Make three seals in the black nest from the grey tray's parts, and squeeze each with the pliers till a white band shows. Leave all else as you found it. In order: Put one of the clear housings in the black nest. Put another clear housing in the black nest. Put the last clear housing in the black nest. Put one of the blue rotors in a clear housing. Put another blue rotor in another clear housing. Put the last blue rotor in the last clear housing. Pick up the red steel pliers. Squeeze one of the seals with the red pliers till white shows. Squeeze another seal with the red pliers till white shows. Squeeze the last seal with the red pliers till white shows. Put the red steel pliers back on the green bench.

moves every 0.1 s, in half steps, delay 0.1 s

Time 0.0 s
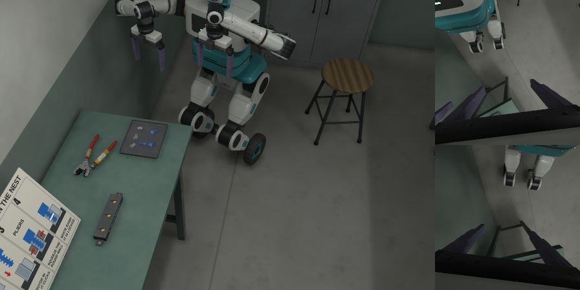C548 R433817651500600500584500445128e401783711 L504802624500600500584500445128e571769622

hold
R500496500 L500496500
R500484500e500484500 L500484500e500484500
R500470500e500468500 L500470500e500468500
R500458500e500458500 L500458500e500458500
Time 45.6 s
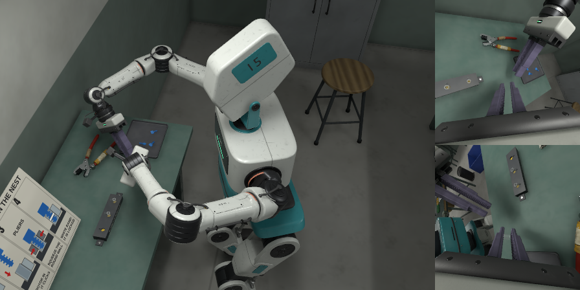C548 R428826524548577457440564548018e453771601 L433819508481578559528447580016e485747406

R506488471511532467500 L518490522523458466500e509476508
R504492480507522477500 L513492517517470475500e507484505
R503496486506514483500 L510496510511480484500e503492505
R502498490504510489500 L507498505506488489500
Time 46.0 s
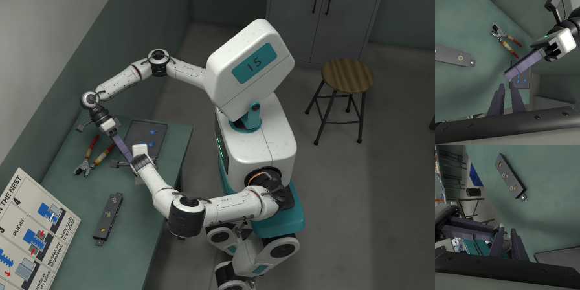C548 R430824517555568451471571565018e451773597 L437816513479572566487431571016e487742407

R501498494501506494500 L502498502503492495500
R500500498500502498500 L500500502
R500500500
hold
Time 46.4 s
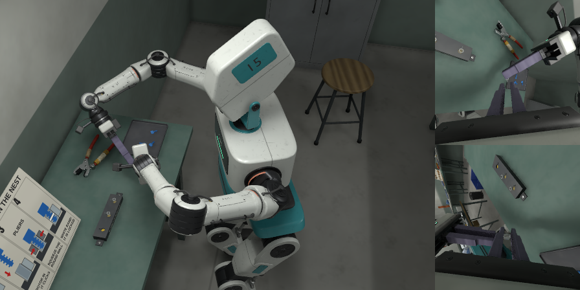C548 R430823516556565449479571567018e451773597 L438816513478571567478430568016e488740408

hold
L500510512
L497520524502500498500
L495524525
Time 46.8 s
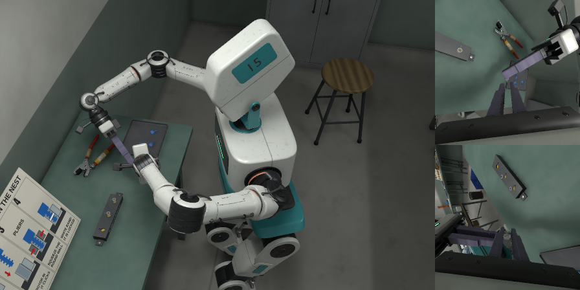C548 R430823516556566449478571567018e451773596 L438818515478571567479429568016e487740409

L492522521500500500500
L495516515
L498512510
hold
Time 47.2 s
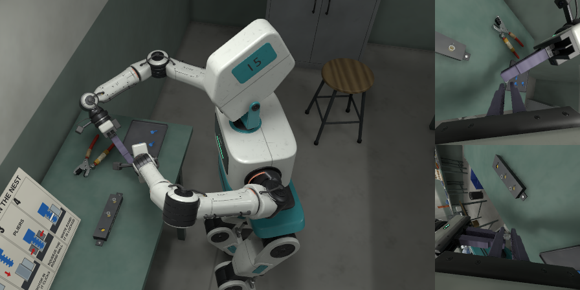C548 R430823516556565449478571567018e451773596 L437822520479571567478429567016e483742414

hold
hold
L500500500500500500484
hold
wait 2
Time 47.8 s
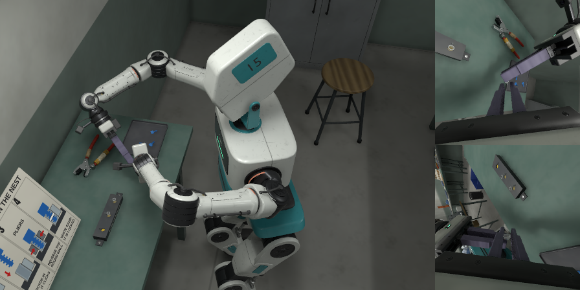C548 R430823516556565449478571567018e451773596 L436822520479571567478429567016e483742414

L500500500
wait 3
R500500500500500500514
R500500500500500500510
hold
hold
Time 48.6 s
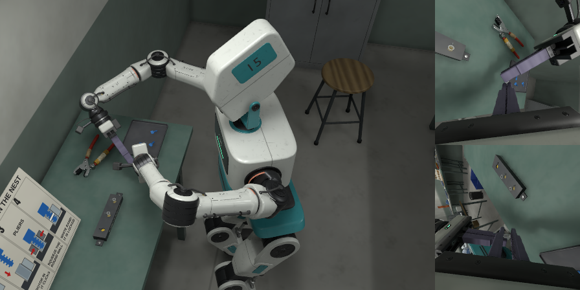C548 R430823516556565449478571567018e451773597 L436822520479571567478429567001e483742415

hold
hold
hold
hold
hold
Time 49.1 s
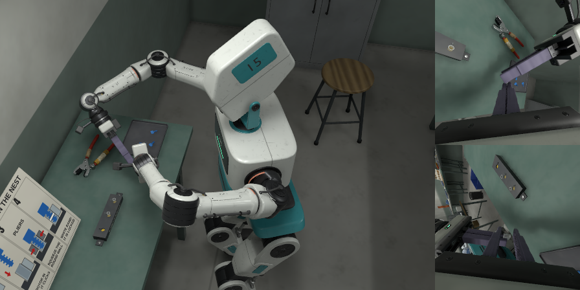C548 R430823516556565449478571567028e451773597 L436822520479571567478429567001e483742415

hold
R495494505 L501504494497504504500
R485482515 L506514481494510509500
R485482534505500505500 L502518470488522518500
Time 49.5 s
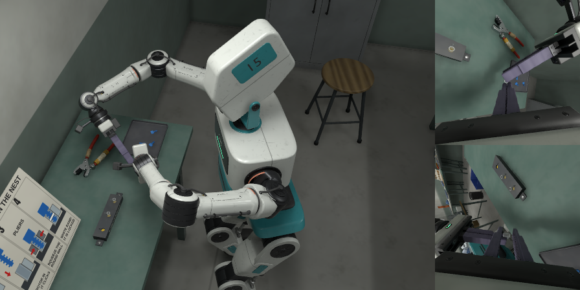C548 R429822517556565449479571567028e451773596 L437823519479571567481430569001e483742414

R495494556512500513500 L489512463480538531500
R509508577518500520500 L480508459472552539500
R519520587522500523500 L474508458469558541500
R525524589524500525488 L474508458469562541500
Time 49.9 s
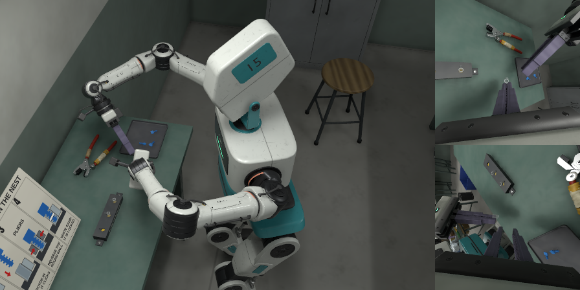C548 R429822530548576456471561574028e455769604 L434826510481577561521443579001e483747409

R525524589523498527500e554478564 L474508458469564541500
R525524587525498526500e557486560 L474508456470566539500
R525528587525500526500e558500557 L474506456470568537500
R525530587525500526500e561506553 L474508456471570535500
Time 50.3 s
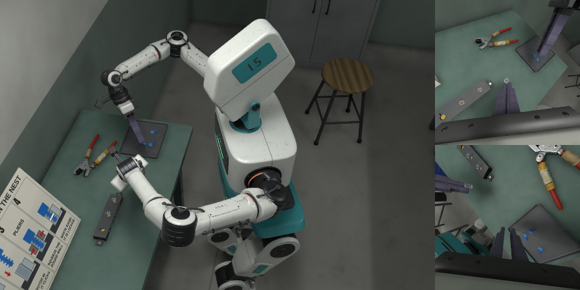C548 R435827549531591472461539583016e467766618 L428827501484585551571474566001e482753407

R525528589524498525500e564510549 L474510458471572533500
R523526588524498525500 L472510456472572529500
R525526589524500525500 L472508456474574527500
R525526578522500521500 L474510456474574525500
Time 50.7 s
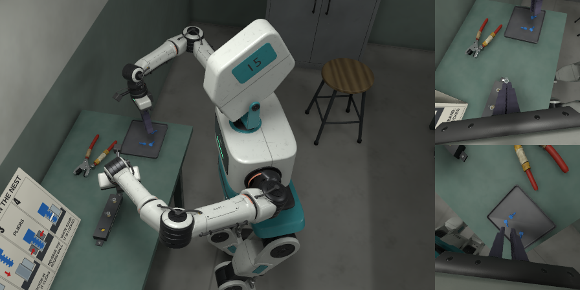C548 R440834569511599489455515588016e482768630 L422829491488591539598504521001e480757408

R518528561519500518500 L475508454475576524500
R510532541512500511500 L475510454476576520500e490502518
R506530520505500503500 L473510454476576518500
R503524507 L472508456476578518500
